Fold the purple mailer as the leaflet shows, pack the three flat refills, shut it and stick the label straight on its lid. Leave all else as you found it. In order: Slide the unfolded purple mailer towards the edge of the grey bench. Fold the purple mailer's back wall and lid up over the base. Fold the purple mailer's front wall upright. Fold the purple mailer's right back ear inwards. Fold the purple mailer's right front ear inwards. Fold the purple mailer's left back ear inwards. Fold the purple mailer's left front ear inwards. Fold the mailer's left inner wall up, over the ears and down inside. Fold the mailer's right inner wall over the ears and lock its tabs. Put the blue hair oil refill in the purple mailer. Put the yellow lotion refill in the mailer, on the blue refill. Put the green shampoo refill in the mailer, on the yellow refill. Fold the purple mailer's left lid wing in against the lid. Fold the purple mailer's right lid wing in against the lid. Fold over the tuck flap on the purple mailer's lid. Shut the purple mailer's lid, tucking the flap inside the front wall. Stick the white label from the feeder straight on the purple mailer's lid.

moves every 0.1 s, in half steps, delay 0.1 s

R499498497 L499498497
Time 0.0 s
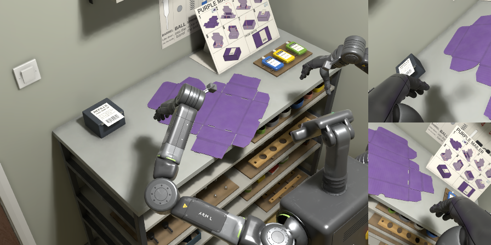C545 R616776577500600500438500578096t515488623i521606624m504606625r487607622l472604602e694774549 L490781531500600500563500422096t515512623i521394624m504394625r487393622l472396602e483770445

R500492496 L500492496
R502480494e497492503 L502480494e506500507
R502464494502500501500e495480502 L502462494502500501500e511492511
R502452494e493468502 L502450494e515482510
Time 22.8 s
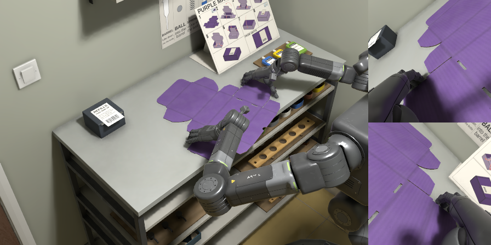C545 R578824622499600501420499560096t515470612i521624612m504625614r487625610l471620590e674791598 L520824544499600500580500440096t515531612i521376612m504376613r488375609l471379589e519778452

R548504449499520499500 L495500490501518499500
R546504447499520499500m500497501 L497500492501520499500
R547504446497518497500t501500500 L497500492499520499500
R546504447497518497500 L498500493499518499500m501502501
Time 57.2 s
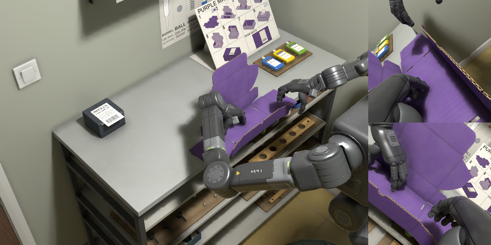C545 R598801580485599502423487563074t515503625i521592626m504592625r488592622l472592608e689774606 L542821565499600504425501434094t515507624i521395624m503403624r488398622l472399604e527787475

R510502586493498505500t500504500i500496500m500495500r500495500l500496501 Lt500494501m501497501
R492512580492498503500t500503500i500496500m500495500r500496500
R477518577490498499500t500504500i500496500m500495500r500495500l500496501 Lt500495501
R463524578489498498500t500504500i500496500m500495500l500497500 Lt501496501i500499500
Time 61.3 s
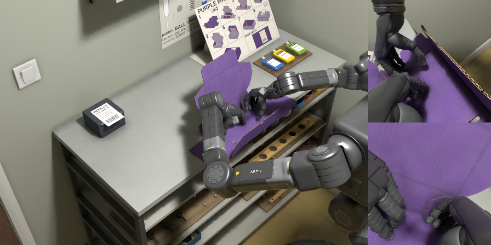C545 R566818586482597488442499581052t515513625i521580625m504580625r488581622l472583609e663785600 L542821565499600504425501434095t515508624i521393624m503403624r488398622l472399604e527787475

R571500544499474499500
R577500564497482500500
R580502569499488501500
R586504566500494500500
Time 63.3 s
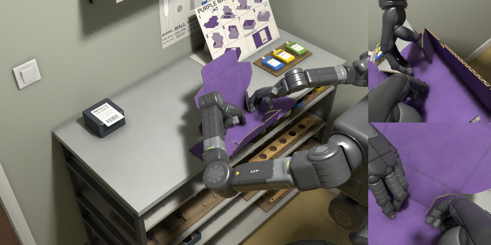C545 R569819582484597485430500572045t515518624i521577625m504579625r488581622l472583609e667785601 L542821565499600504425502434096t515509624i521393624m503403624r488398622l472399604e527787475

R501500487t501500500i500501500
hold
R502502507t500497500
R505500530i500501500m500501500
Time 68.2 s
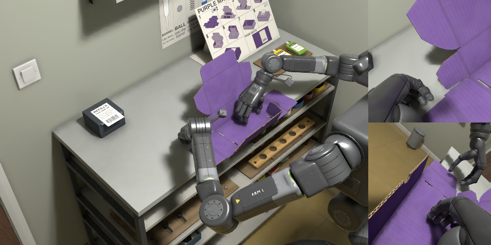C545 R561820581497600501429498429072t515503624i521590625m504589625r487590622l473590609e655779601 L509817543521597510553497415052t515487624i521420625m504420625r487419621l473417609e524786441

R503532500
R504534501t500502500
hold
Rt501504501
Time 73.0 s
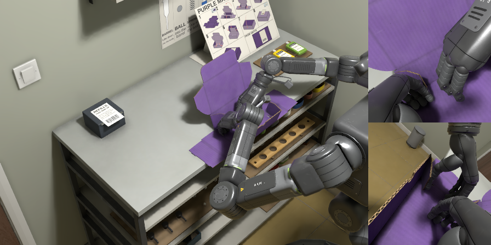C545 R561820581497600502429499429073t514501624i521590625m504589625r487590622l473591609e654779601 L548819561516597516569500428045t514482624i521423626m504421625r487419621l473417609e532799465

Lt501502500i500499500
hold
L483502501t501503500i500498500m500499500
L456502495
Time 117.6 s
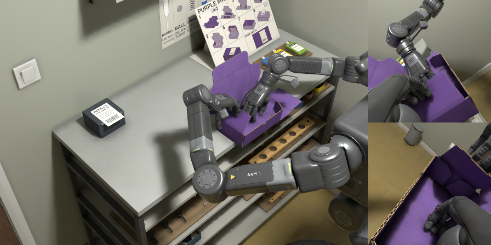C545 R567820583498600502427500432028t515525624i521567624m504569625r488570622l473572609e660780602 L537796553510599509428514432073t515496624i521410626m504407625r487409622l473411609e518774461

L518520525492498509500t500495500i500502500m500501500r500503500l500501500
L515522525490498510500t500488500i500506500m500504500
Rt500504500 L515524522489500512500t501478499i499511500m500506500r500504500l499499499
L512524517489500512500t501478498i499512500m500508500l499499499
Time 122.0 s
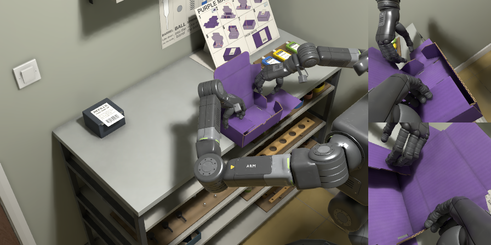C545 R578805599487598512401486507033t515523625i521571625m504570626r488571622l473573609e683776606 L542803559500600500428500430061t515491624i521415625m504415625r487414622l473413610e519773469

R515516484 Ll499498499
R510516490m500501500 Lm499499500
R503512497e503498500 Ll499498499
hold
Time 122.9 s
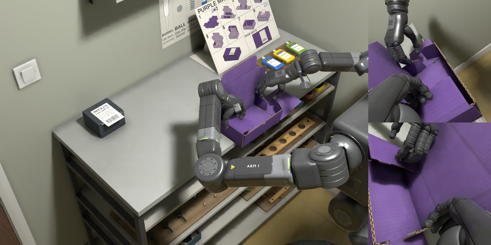C545 R579807597486598513401485507032t515523625i521571625m504569624r488571622l473573609e685776605 L542803559500600500428500431061t515491624i521416625m504415625r487415622l473416611e519773470

L506518505t500489499i500505500m500503500r500505500l499502499
Ri500498500m500505502 L506522505t501480498i500510500m500505500r500503500
Rm500505502 L506522503t501482497i500511499m500506500r500505500l500503498
L504524501t501486498i500509499m500505500r500506500l500504499
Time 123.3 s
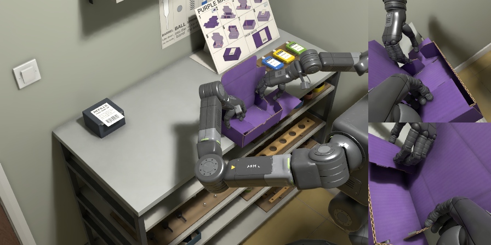C545 R579807597486598513401485507033t515523625i521572626m504570625r488571622l472574609e686776605 L542807559500600500428500430045t515480624i521422625m504420625r487419622l472419610e520775470

Rm500505502 L504524501
Ri499497499 L504524501t501490499i500504500
Ri499496499m501506502 L504522501t501487497i500506499m500505499r500505500l500505500
L501518501t501488498m500504500
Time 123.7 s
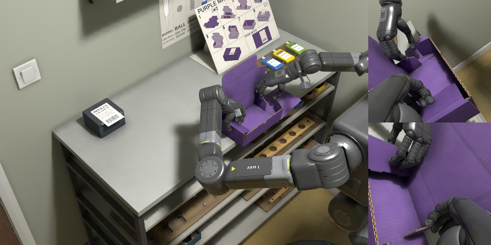C545 R579807597486598513401485507033t515523625i521573626m503570625r488571622l472574609e686776605 L542811559500600500428500430036t516477624i521428625m504424625r487425622l473423609e521777470

L500516500t501484497i500505500m500505500r500505500l500505500
Ri499495499 L501514499i500504500
L501512499t501482495i500506499m500504499r500503500l500503500
Ri499494499 L501512499t501484496
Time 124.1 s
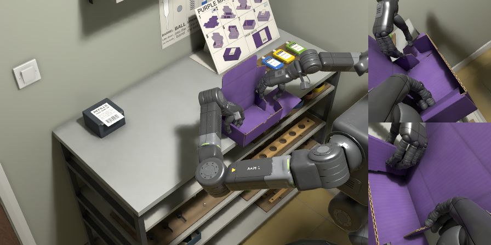C545 R579807597486598513401485507033t515523625i521572625m504570625r488571622l472574609e686776605 L542813559500600500428500430025t516472623i521433624m504430624r487431622l473429609e521778469

Rm501507502 L500510500t501481494i500508498m500505499r500503500l500504500
L499508499t501480494i499509498
Rt501500500i499493499 L498506496t502480493m500504499l500502500
L498504496i499509498e497496494
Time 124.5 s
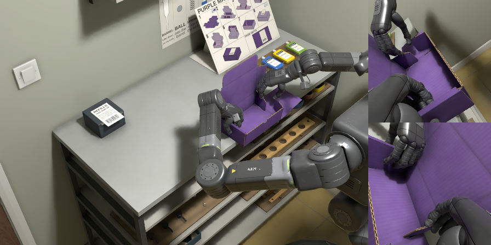C545 R579807597486598513401485508033t514523624i521572626m504570625r488571622l472574609e686776605 L541814558500600500428500430016t516466622i521435624m504434623r487434622l473432609e521778468

Rm502508502 L497504497t502480493i500513497m501506499r500503500l500502500
Ri499493499 L496504496r500504499l500503500
L494504495t502480493i500514496m500507499r501505499l500503500
Ri499492499m502509502 L494504495t502479492i499515495m500508498l500503500
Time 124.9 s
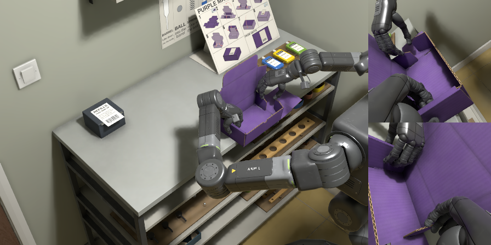C545 R580807597486598513401485508033t515523624i521572626m504570625r488571622l472574609e686776605 L541814558500600500428500431015t516465622i521436625m504435624r487435622l473435609e520777467

Ri499492498 L494502495499502501500
Rl500499500 L493502493
L493500493499504501500
L493500493
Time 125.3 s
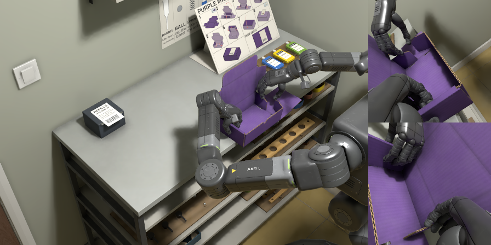C545 R579807597486598513401485508032t515523625i521571625m504570625r488571622l472573609e686776605 L540814557500600500427500432014t516464622i521436624m504436624r488436622l473437609e520777467

Rm501509502 L493500493500502500500
Rm501509502
Lt502479491i500515495m500508497r500503499l500501500
hold
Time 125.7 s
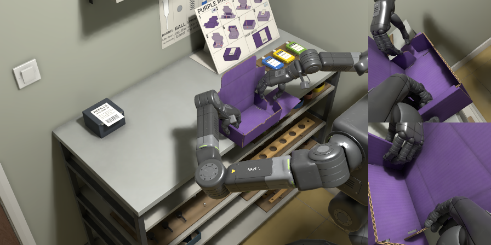C545 R579807597486598513401485508033t515523625i521570625m504571625r488571622l472573609e686776605 L539814557500600500426500433013t516464622i521437624m504436624r488436622l473437609e520777467

hold
hold
hold
Ri498494500m500508502
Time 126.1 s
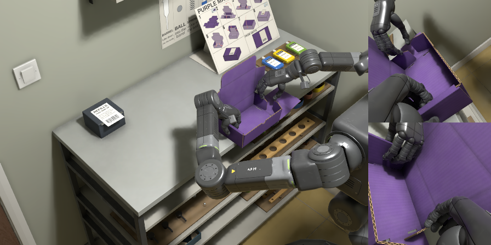C545 R579807597486598513401485508033t515523625i521570625m504571625r488571622l472573609e686776605 L539814557500600500426500433012t516464622i521438624m504437624r488437621l473438609e520777467

L500500497501500499500
L500500497505500494500
L498500496510500490500t501479492m501507497l500501500
Ri500494499 L498498496512500487500
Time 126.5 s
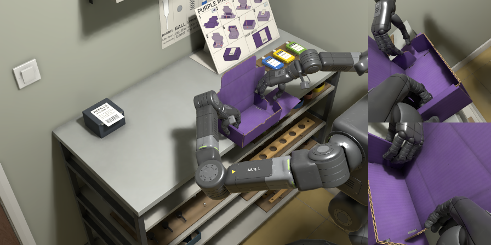C545 R579807597486598513401485508032t515523625i520570626m504571625r488571622l472573609e686776605 L539814556503600503426505433009t516463622i521439624m504438624r488438621l473438609e520778465

L500498497512500487500
Rm502508502 L501498499512500487500t501482493i499513496m500507497r500502500l500501500
L501498501512500487500m500506498
Ri500495499 L501498501514500485500i499512496r500502500l500502500
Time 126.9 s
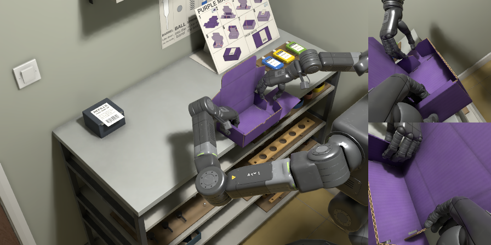C545 R579807597486598513401485508032t515523625i521570626m504571625r488571622l472573609e686776605 L538814556511599510427515433004t516460621i521441624m504440623r488439621l472439609e521781462

Ri500495498 L500498500511500488500t501483493m500506498r500502499
Lt501482493r500502499l501503499
Ri499495498
Rm501508501 L503498503501500499500
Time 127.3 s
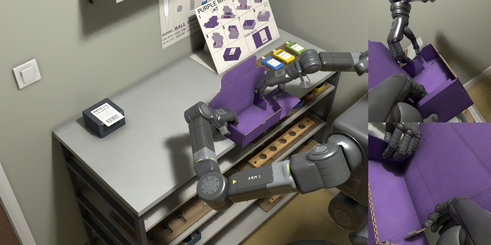C545 R579807597486598513401485508032t515523625i521570625m504571626r488571622l472573609e686776605 L538814556517597515428523435004t516460622i521441624m504441624r488440621l472439609e522783460

Ri499496499
hold
Ri499496500
hold
L503498503496498504500
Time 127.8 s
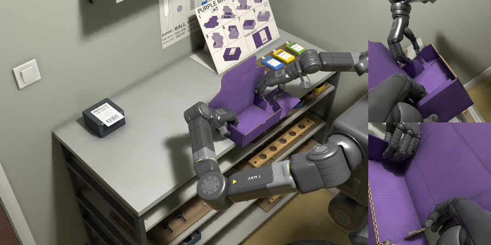C545 R579807597486598513401485508033t515523625i521570625m504572625r488571622l472573609e686776605 L538814556518597515428523435004t516460622i521441624m504441624r488440621l472439609e522783460

Rm501507502 L504498504489498512500
Rm501506502 L504498504487500517500t500483493m500507496
L506498505487500517500
Ri498496500 L504498504487500517500
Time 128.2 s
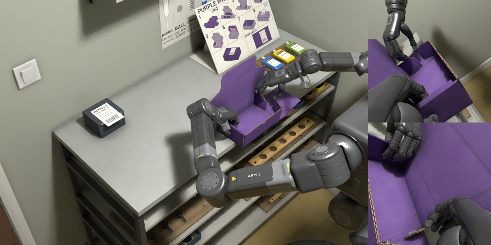C545 R579807597486598513401485508033t515523625i521570625m504572626r488571622l472573609e686776605 L539814556509599508426512434004t516460622i520441624m504441623r488440621l473440609e521780464

L504498504485498516500
L503498503489498512500
Rm502506501 Lt501481492i500512495
Ri499497500m502505501
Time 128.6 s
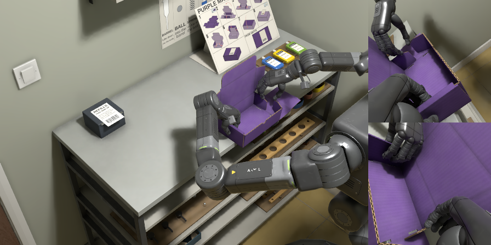C545 R579807597486598513401485508033t515523625i520570626m504572626r488571622l472573609e686776605 L539814556500600499426499433004t516461622i521442624m504442623r488441620l473442609e520777467

hold
hold
R499476480502504507500t500501500i500496499m502504501r500499500l500499500
R496452461505508515500t500503500m501499500r500497500l500497500
R489450444507514525500t500504499m500499499r500493500l500493500
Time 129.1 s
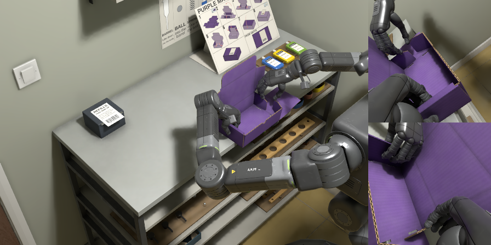C545 R579805595484598514402482510032t515524624i521570626m504571626r488571622l472572609e686777605 L539814556500600499426500433004t516461622i521443624m504442622r488441620l473442609e520777467

R485468437507518531500t501509498i500493499m500498499 Lt501480492i499510497
R485480434507518534500t501516496i500492498m500495498r500499500l500499500
R482484434506518535500t501514496i500493498m500495499r500499500l500499500 Li499512496m501507498
R482484434506520535500t499497502i500501501m500497501
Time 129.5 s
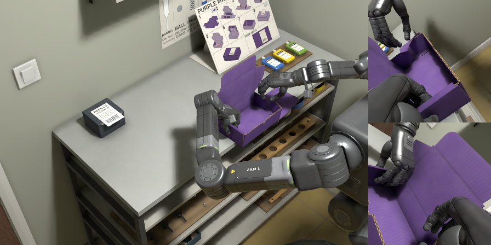C545 R575798581463590522411458521009t516539621i521560623m504566624r488566622l472567609e682786601 L539814557500600500426500433004t516461623i521442624m504442623r488441620l473442609e520777467

R482484434506520535500t499493503i500502502m500498501r500497500l500497500
R482484434507520534500m500497501e454572452 L499500501t501479491i500513495m500508496
R481486436508520535500t500502500i500499500m500499500r500496500l500496500 L497500503
R476486434507520537500t500500501i500498500m500499500r500498500l500498500 L496500504
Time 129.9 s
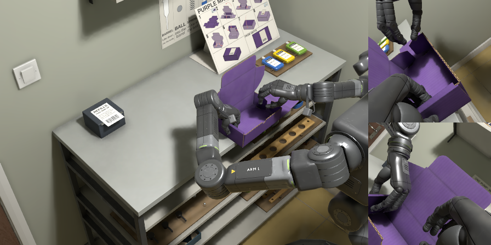C545 R571795570448580530425440529015t515532624i521562625m504563625r488563622l472564609e673801591 L539814557500600499426500433004t516461623i521442624m504442623r488441620l473442609e520777467

R469488430507520534500t500501500i500499500m500499500r500497500l500498500 L495500506
R446496431505516527500t501507498i500495499m500497499e425552425
R425506433505510518500t500502500i500498500m500498500r500499500l500499500e414534431
R409516443502504510500t500501500m500499500e411518440
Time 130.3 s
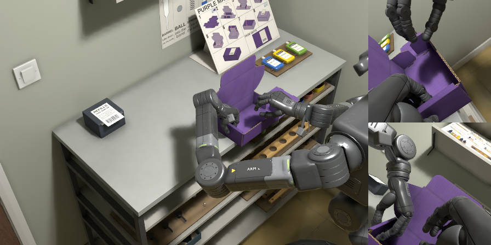C545 R562793557437566540444425535008t516537623i521559625m504561625r488559622l472562609e658813576 L538814558500600499426500433004t516461623i521442624m504442623r488441620l473442609e521777468

R410518450t500507498i500497499m500498500e419508446 Le497494500
R442510471t500499500i501500500m500501500e449500467
R478502488t500503499i500498499m500499499e480498487
Rt499495502i500502501m500499501e497498500
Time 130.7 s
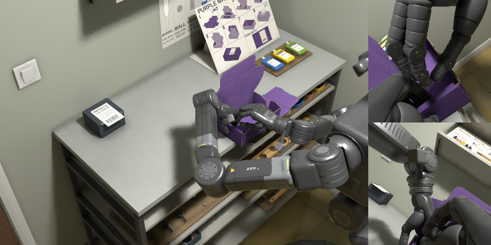C545 R546796548436565541446424535005t516539623i521557625m504561625r488559622l472562609e647814568 L537814558500600500426500433004t516461623i521442624m504442623r488441620l473442609e520776468

R504498501t500499500i500501500m500499500
Rt500505499i500498500m500499500
R503506503t500498501i500501501m500499500 L503504500
R503520506 L504510501499500501500
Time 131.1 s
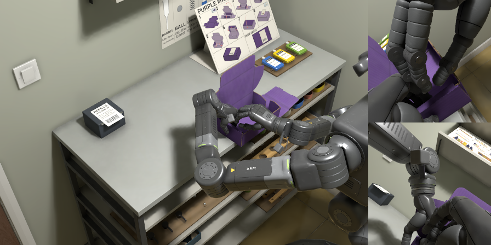C545 R546796548435564541446423535003t515540623i521557625m504559625r488559622l472562609e648814568 L537814558500600500426500433004t516461623i521442624m504442623r488441620l473442609e520777468

R503524506503502500500i500502500 L504516501497500503500
L506522503497498503500
R503504503500500500500t500499500 L506528503497498503500
L506534503494498503500t503476489m500505499l499500500
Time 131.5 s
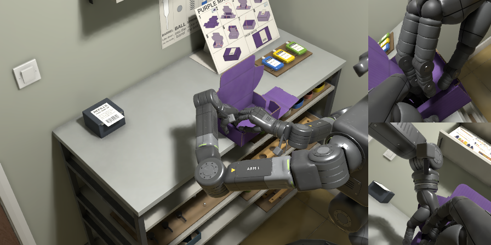C545 R547800549436564542446423534009t515535625i521559625m504559625r488559622l472562609e649814568 L538815558499600500427499432004t516462623i521443624m504443622r488441620l473442609e520777468

R500506506 L506534503
R500516506
R502526504 L504520501
R503534506
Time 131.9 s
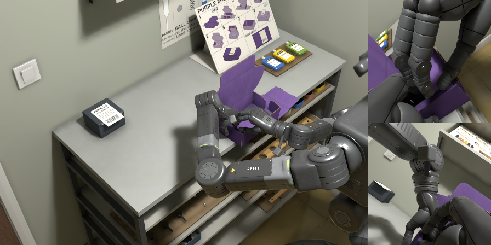C545 R547802549435564542446423534006t515538624i521559625m504559625r488559622l472562609e651815568 L538817558497600498428497431004t515462623i522443624m504443623r488441620l472442609e520777469

R502538507t500494501e513504501
R499544507t499488503e513502501
R497542509t498482505
Rt498476508
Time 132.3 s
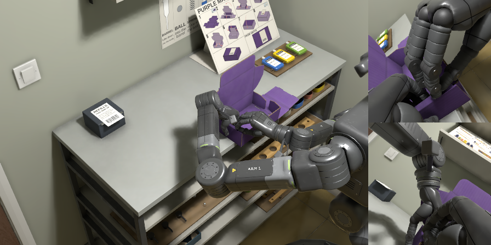C545 R548806548434563542448422534000t516553617i521561626m504559625r488559622l472562609e653816568 L538817558497600498428497431004t515462623i522443624m504443623r488441620l472442609e521777469

R495530512t498470510i500498500
Rt498465510
Rt498461510
Rt498457509
Rt498453509
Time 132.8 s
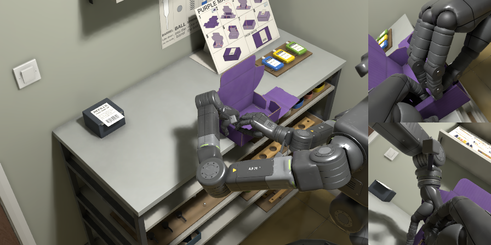C545 R548805548434562542448422534000t517553618i521561626m504559625r488559622l472562609e653816568 L538817558497600498428497431004t515462623i522443624m504443623r488441620l472442609e521777469

R495528512t498451508 L503518503
R495510512t498449507 L503512503
R495488509t498450507 L503506503t503477490i499511496m501504499
R496472507 L504506501t503479491i499510496
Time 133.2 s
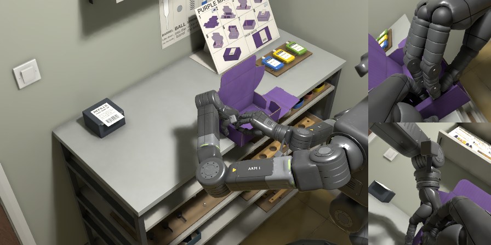C545 R547802549434563542447422534005t518539623i521559626m504559625r488559622l472562609e652815568 L538816558497600498427497431004t515462623i522443624m504443623r488441620l472442609e521777469

R503464506498500493500t497459503i500502500m500503500r500502500l500502500e480488506 L504508501500500500500t502485495i499507498m500503500
R520466516494500489500t497467500e492486517 L504508501501500499500t500495498i500503499m499501499
R541476530489500482500t497475498i500503500m500503500r500503500l500503500e507488525 Lt500501500i500500499m499500500r500499500
R554482539486500476500t497498499i500503500m500503500r500504500l500503500e517488529 L503506500501500499500t500501500i500499500m500499500l500498500
